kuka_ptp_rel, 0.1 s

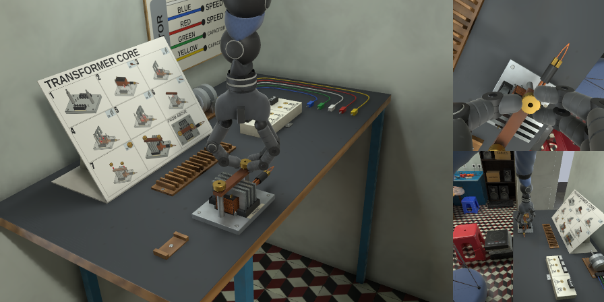R joints -13 126 -12 133 -47 9 -13, 468 -535 899, 0 0 -100, -87 49 0, 13, tips 0 -19 158, 15 16 159, -15 17 160. Torso joints 621. Camera 834 262 1390, -34 -82 -46, -92 40 -5

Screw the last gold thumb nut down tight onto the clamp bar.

PTP_REL {A1 0.26, A2 -0.13, A3 0.00, A4 -0.01, A5 -0.35, A6 0.05, A7 10.48}
GRIP(0.0)
SET_torso({t1 -1.0})
